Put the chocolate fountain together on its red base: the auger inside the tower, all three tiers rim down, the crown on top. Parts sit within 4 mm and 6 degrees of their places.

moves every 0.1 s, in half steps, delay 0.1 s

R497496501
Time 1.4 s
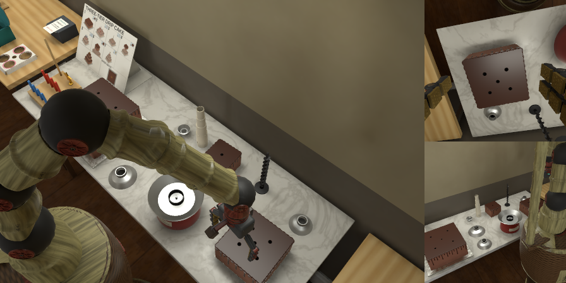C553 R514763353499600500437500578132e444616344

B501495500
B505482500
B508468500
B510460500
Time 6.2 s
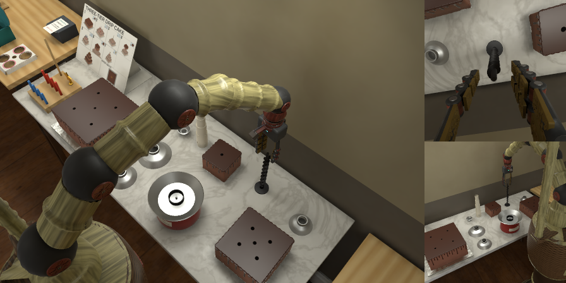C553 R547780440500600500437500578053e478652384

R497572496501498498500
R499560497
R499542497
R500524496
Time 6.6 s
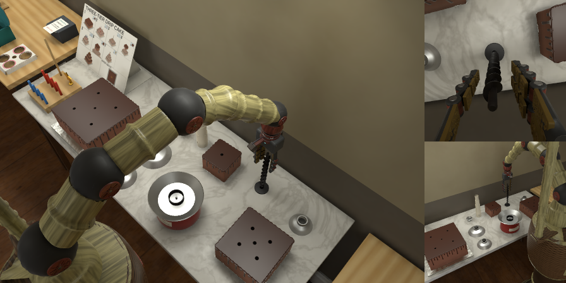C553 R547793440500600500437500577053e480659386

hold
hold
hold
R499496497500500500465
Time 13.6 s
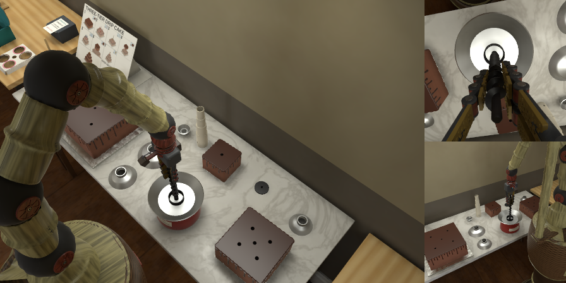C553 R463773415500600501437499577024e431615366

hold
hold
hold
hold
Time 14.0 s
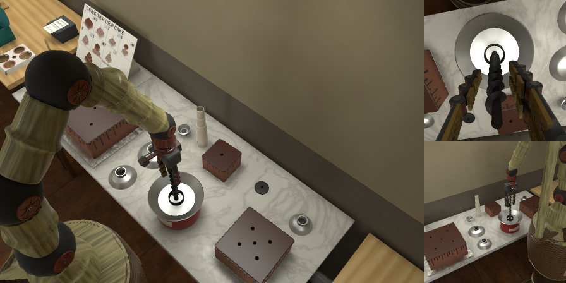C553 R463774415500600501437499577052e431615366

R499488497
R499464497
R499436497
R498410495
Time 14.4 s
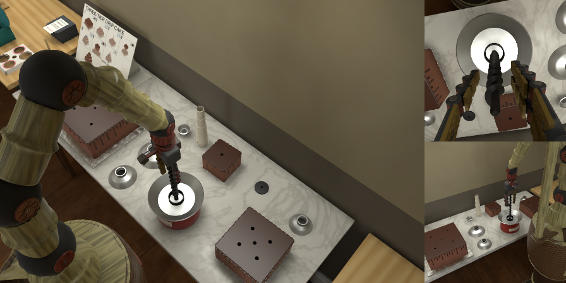C553 R463767415500600501437499577052e428612362

R500396496
R499398497
R500412500
R503438504
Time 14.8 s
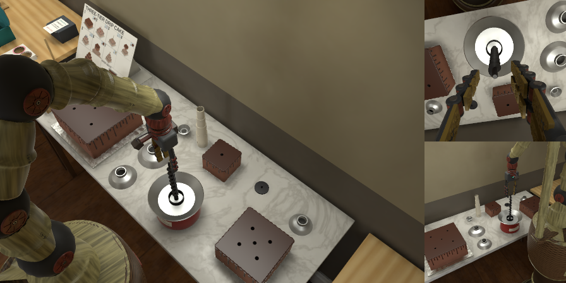C553 R462748414501600502437499577052e422605352

R507464517499500502504
R513488542
R520504568
R524516588
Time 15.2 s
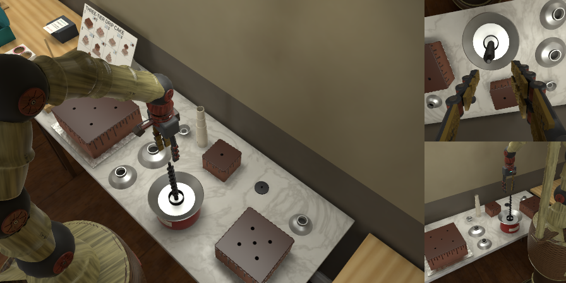C553 R465742421500600501437499577055e421604351

R526522597
R527526600
R526528597
R527530596
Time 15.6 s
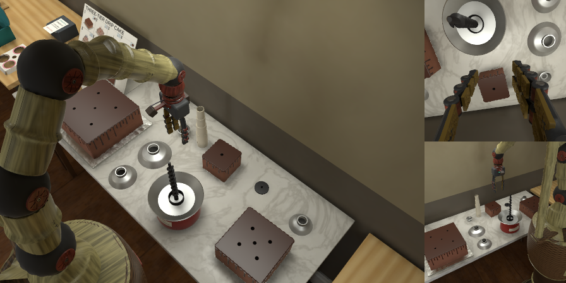C553 R471749446500600500437500577056e431614373

R527532598503502499500
R527534598
R527534598
R526534597
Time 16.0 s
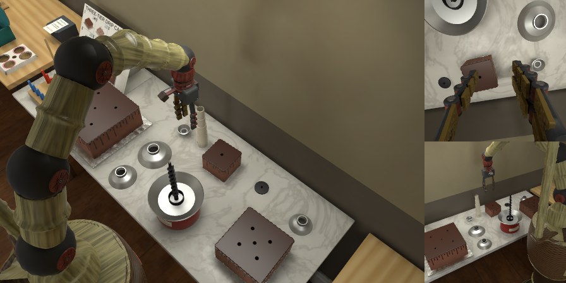C553 R477757468499600500437500578056e438627390

R527534596503500499500
R527536596
R526536588
R522530573
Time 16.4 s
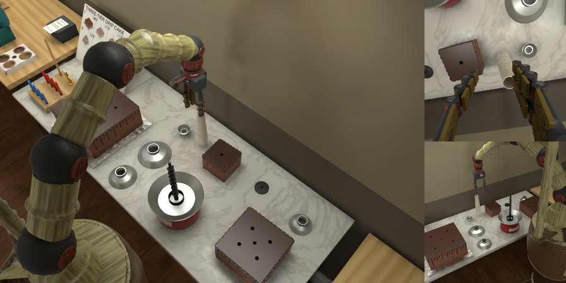C553 R483766489499600499437500578056e443644406

R515520552
R506506523
R501496503
hold
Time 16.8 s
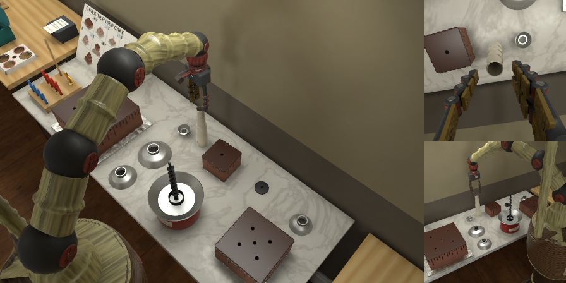C553 R485769497500600500437500578056e444650410

hold
R501498498500500500500
hold
R501512498
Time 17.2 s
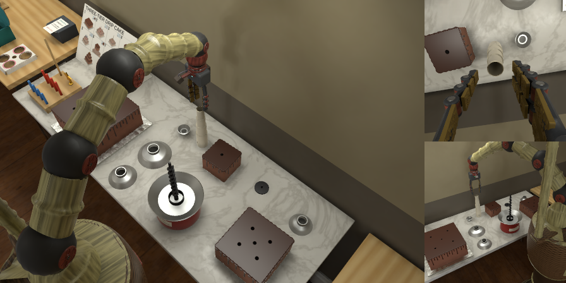C553 R485769497500600500437500578056e445651411

R499532497
R500550496
R499558497
R499554497
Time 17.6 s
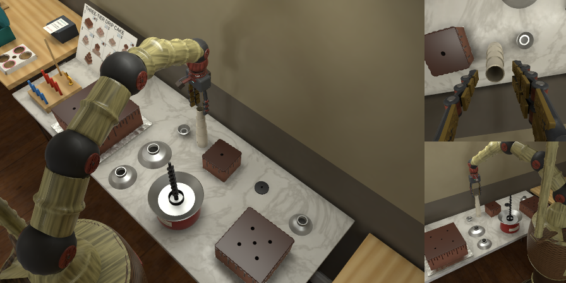C553 R485779497500600500437500578056e446657413

R499540497
R500520496
hold
hold
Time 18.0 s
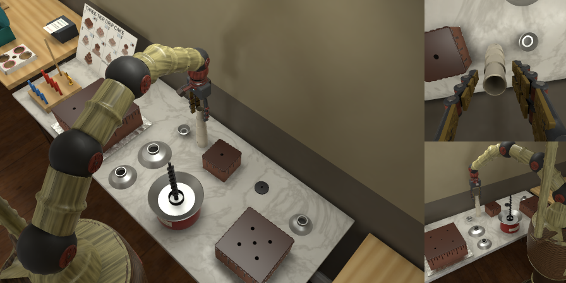C553 R485786497500600500437500578056e446660414

R498496495500500500466
R499496497
hold
hold
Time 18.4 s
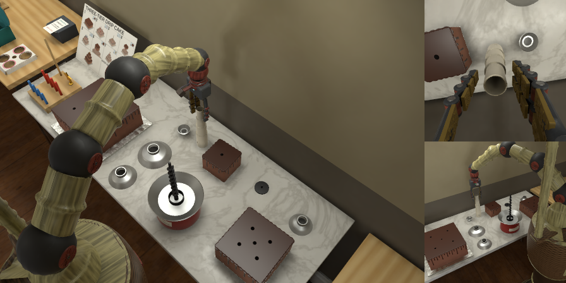C553 R485786497500600500437500578056e446660415

hold
hold
hold
hold
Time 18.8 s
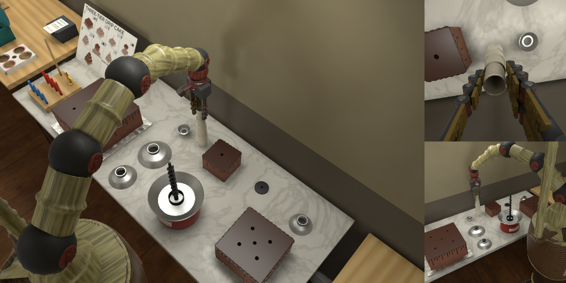C553 R485786497500600500437500578031e446660414

hold
hold
hold
hold
R498470495
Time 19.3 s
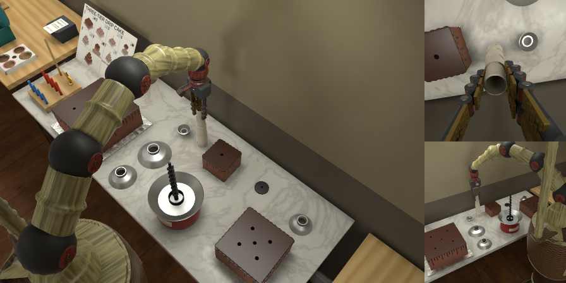C553 R485786497500600500437500578031e446660414

R499438493
R498406490
R496392480
R494386472
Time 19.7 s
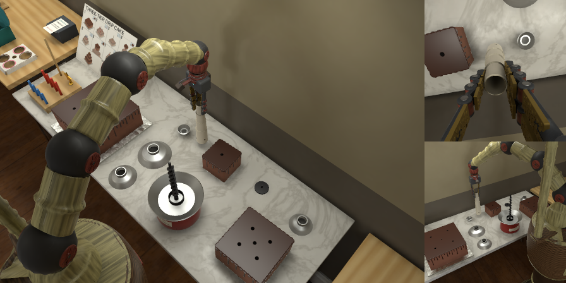C553 R485772496500600500437500578031e444649409

R490386466
R489392459
R488394452
R485398444
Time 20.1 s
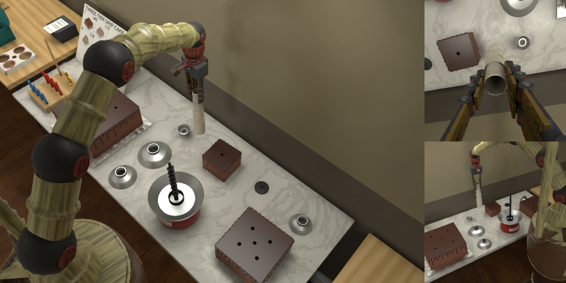C553 R483749488500600501437499578031e440633399

R482400437
R481404430
R481408426
R480414423
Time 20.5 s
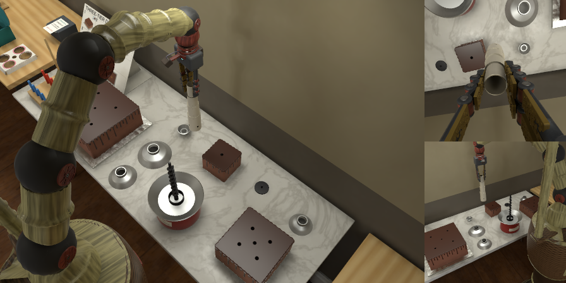C553 R480731477500600501437499578031e435622388

R479418421498500499500
R479422416
R477426411
R475432405
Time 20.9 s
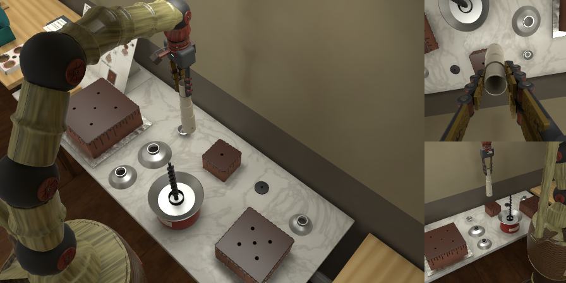C553 R475712458501600501437500578031e426607366

R474438403
R473444400
R473452397
R472464395
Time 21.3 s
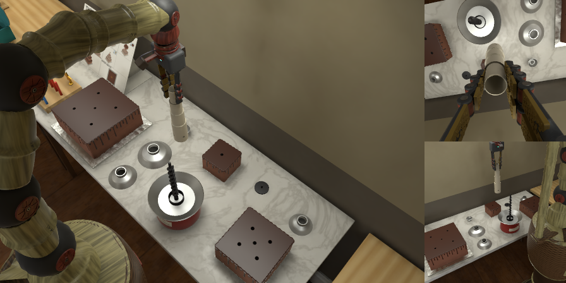C553 R469700437501600501437500578031e416599346

R473476396
R477490411
R483500431
R492502462
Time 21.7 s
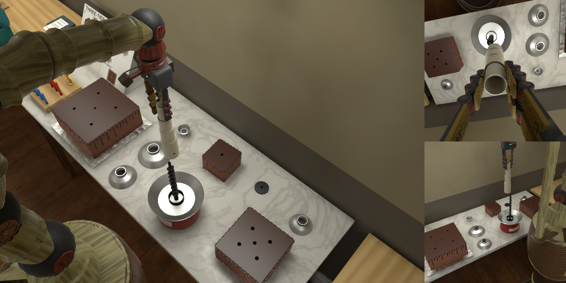C553 R464696419501600501437500578031e409597333

R497500487
hold
hold
hold
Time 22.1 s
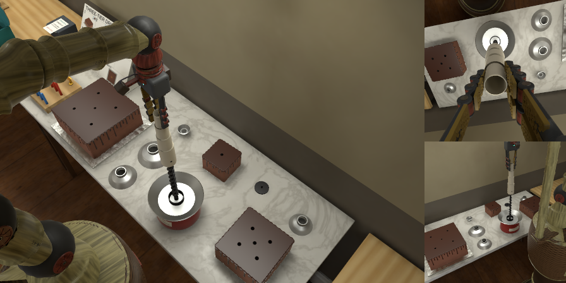C553 R463697415500600500437500578031e407597331

hold
R500494491
R500494491
hold
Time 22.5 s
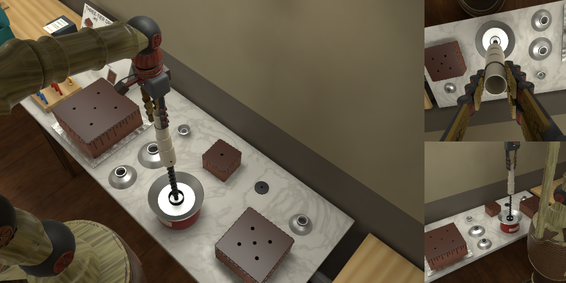C553 R463696414501600500437500578031e407597330

hold
R504512500
R506528501502500501500
R504538500
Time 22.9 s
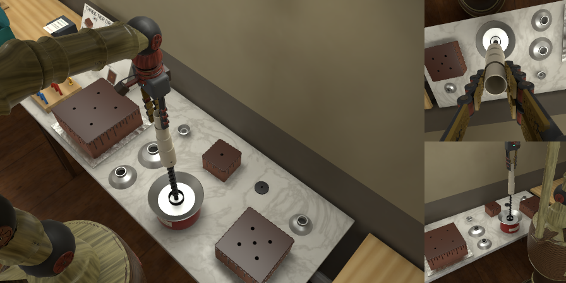C553 R463697414501600500437500578031e407597330

R503536499
R500536496
R498538495
R498546495
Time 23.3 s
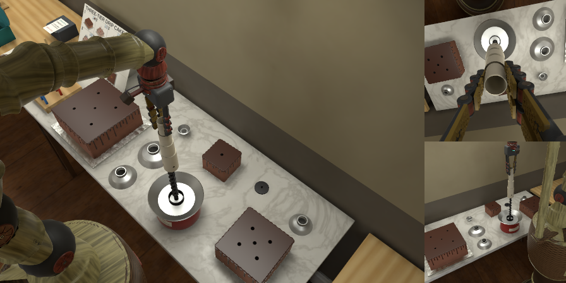C553 R464707415500600501437500578031e409598333

R498558495
R498578495e524506537
R496594496e529510545
R497600496e533518550
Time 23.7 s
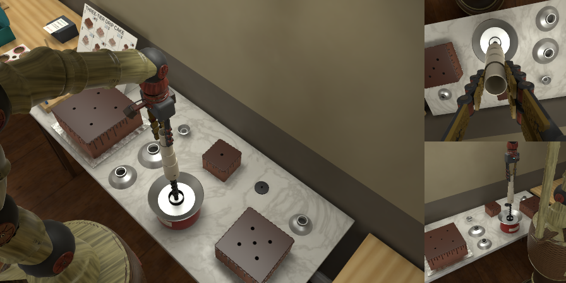C553 R463723415500600501437500578031e414600341

R498600495e534524553
R498596495e537526556
R498590495e540528555
R500568496e531524546
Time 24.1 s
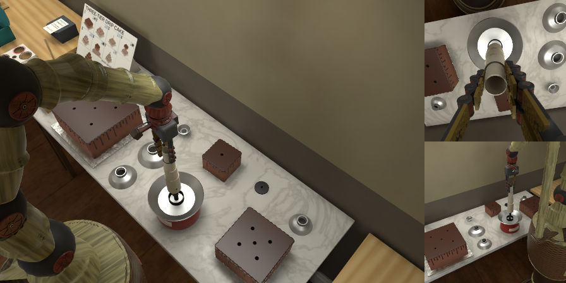C553 R463746414500600500437500578031e421605352

R500546496
R500520496
hold
hold
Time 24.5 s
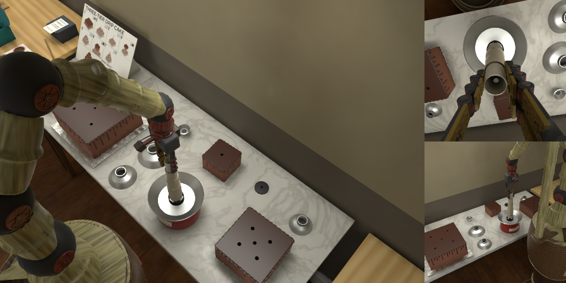C553 R463755414500600501437499578031e424607355

hold
hold
hold
R500498500
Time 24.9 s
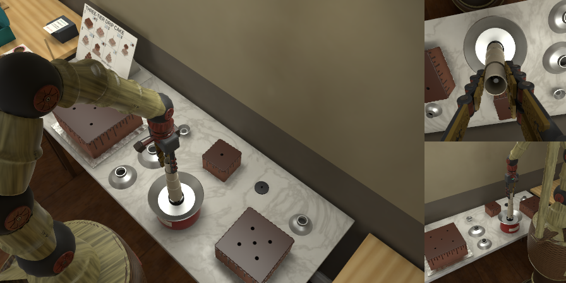C553 R463755414500600501437499578031e424607355

R501498503
hold
hold
hold
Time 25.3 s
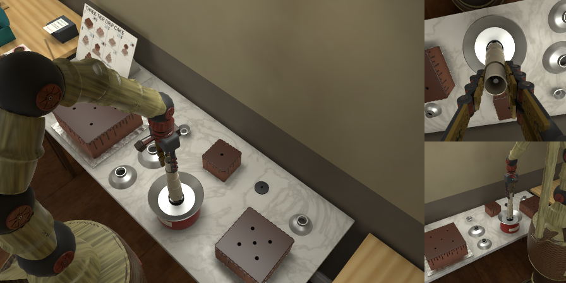C553 R463755415500600501437500578031e424607356

hold
R500500496
R499504497
R499508497
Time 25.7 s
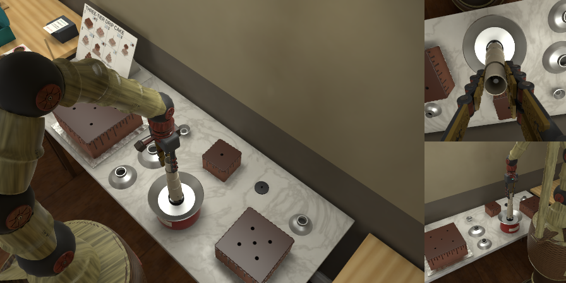C553 R463756415500600501437499578031e425607356

R499508497
R500506496
R500506496
R499506497
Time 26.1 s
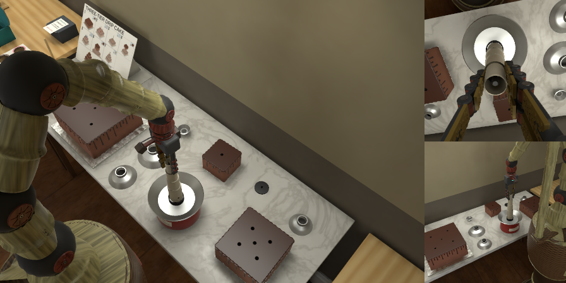C553 R463758415500600501437499578031e426608358

R499506497
R499506497
R499508497
R499506497
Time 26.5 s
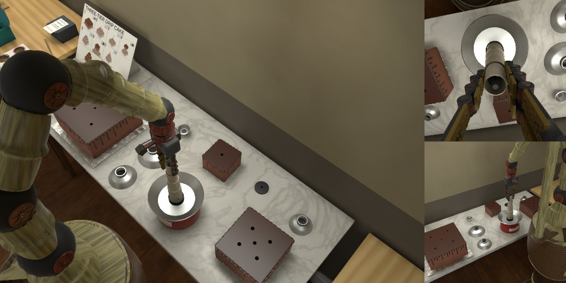C553 R463760415500600501437499578031e426609359

R500506496
hold
R499496497
R499496497
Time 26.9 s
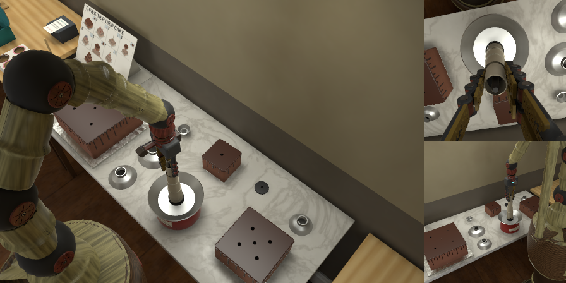C553 R463762415500600501437499578031e427610360

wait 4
R500496496500500500517
hold
hold
hold
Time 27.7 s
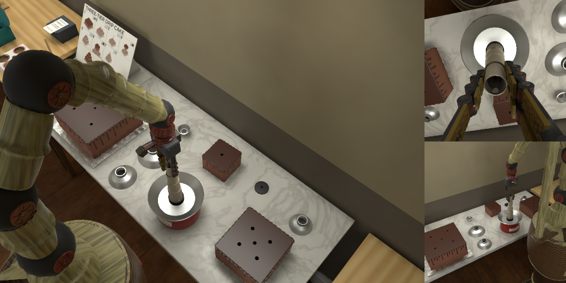C553 R463762415500600501437500578032e427610360

hold
hold
hold
R499482497
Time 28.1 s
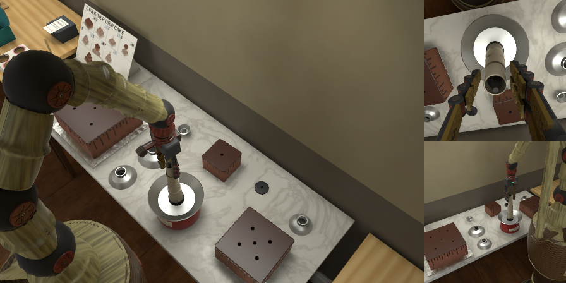C553 R463761415500600501437500578048e427610360

R499458497
R499430497
R498412495500500500526
R496416504499500502500
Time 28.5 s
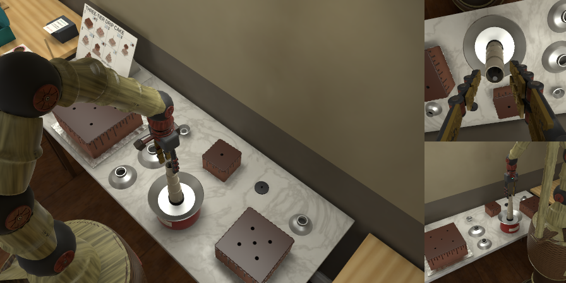C553 R463751415500600501437500578048e423607355

R491434518498500504500
R482468540496500504500
R474500561496500504500
R470528574495500506500
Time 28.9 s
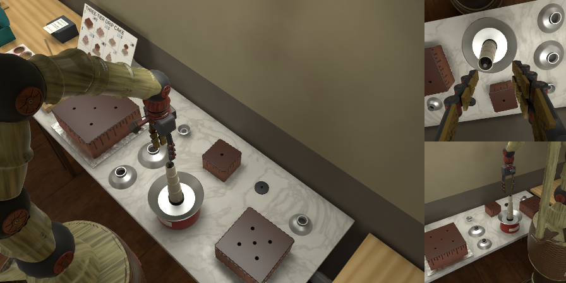C553 R460741423498600499437500578064e421604354

R466544577496500509500
R466556573496500509500
R466562568496500509500
R467568566496500509500
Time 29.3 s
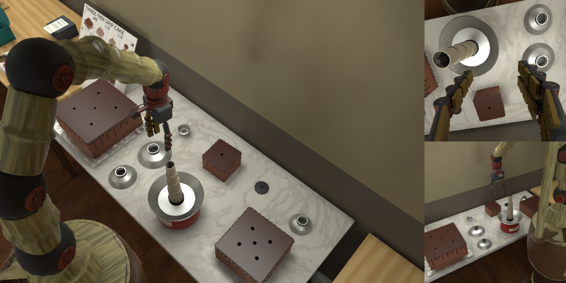C553 R454751439493600494437500578074e425610368

R468572565496500509500
R471574564495500511500
R472576562495500511500
R474578558495500511500
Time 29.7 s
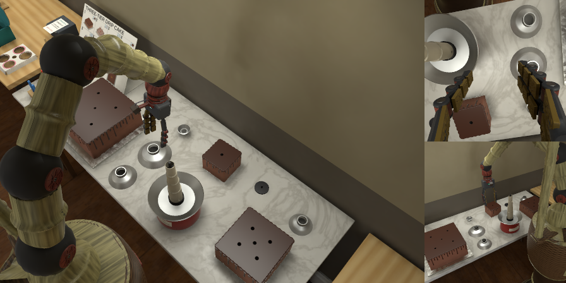C553 R447767453486598488437500578074e429623388

R473580556495500511500
R475580555496500509500
R476582553496500509500
R475584550496500509500
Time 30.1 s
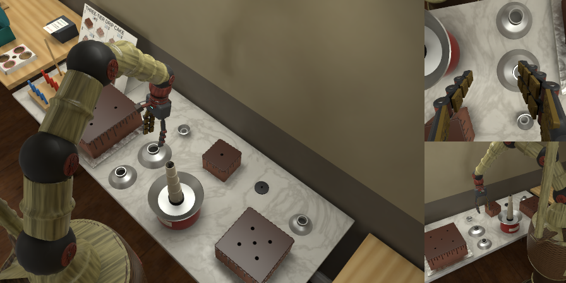C553 R441787468478596481437501578074e432646409

R475588550496500509500
R479588548496500507500
R481588544497502505500
R482576536500502504500
